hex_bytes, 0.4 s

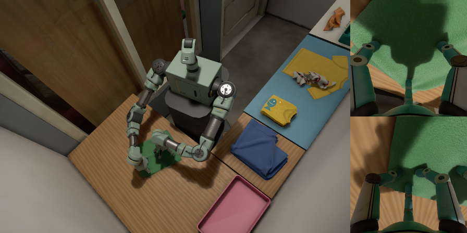R -431 1402 352, 0 100 0, 97 0 23, 36, tips 0 -26 146, 23 13 146, -23 13 146. L -296 1402 474, 0 100 0, -92 0 -39, 130, tips 0 73 147, 64 -36 146, -63 -36 147. Base. Camera 2204, -14 88 45, 99 16 0

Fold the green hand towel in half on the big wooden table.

7EA86E8077FD801768BBE8008008008008008008008008007B97CC8087F57FC78B1488008008007F67F18027F77F4801800800800
